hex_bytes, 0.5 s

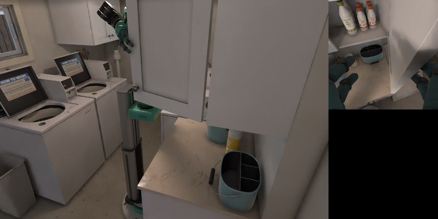R -122 164 990, 65 58 -49, -60 0 -80, 101, tips 19 -58 146, 18 58 146, -18 59 146, -18 -58 147. Camera 909, 0 45 89, 100 1 0

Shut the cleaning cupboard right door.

8422EA8589AF79D6C93548008008008007FC80C800800800800800800
